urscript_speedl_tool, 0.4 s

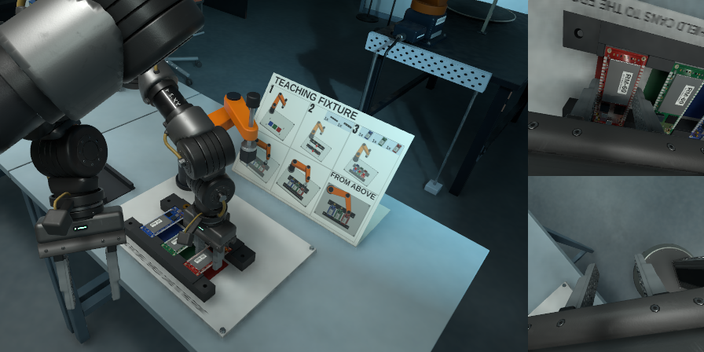R -194 539 376, 17 87 -47, -94 0 -33, 50. L -49 730 622, 0 100 0, -76 0 65, 44. Base. Camera 758, 6 62 78, 100 -10 0

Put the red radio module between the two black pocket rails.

speedl(in_tool([0.000, 0.000, 0.000, 0.00, 0.00, 0.00]), a=5) # right
rq_move(139) # right
speedl(in_tool([0.000, 0.001, -0.002, 0.01, 0.00, -0.01]), a=5) # left
rq_move(116) # left
set_base([0.000, 0.000, 0.000])
